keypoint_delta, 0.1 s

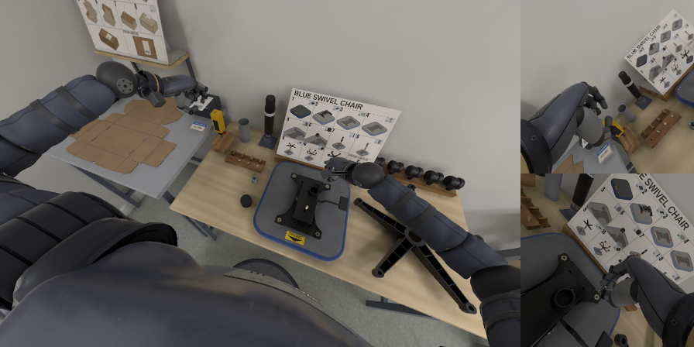R 271 581 365, -1 100 5, 1 -5 100, 4, tips 15 38 124, 23 56 125, 6 58 125, -10 40 63, -21 39 57. L -197 358 499, 23 94 25, -62 34 -71, 7, tips 18 -31 106, 18 -63 108, 6 -43 74, -10 -40 66, -21 -39 60. Base. Head 21 57. Camera 728, 0 84 55, 100 0 0

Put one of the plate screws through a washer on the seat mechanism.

R521524504501500509504500500t500503500i500500500m500498499r500500500l500500501 L500500500497502497502499503t500500500i500500500m500500499r500500500l500500500 B500500500 E499500
